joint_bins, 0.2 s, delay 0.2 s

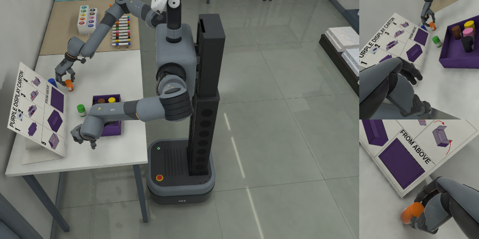R joints 73 69 -91 106 59 -34 43, 628 -169 861, 0 -1 -100, 88 48 0, 28, tips 16 22 123, 25 67 125, 6 65 124, -13 40 61. L joints 24 125 -37 134 132 -26 -32, 437 323 951, 1 -1 -100, -73 69 -1, 52, tips 16 -12 124, 27 -81 125, 6 -81 124, -13 -40 66. Torso joints 617. Base. Camera 119 1104 1989, -6 -65 -76, -100 7 2

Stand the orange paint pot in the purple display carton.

140 136 133 143 140 116 126 34 128 128 128 128 128 128 128 127 128 128 128 127 128 128 128 128 128 128 128 138 128 128 128 128 128 128 128 128 128 128 128 128 128 128 128 128
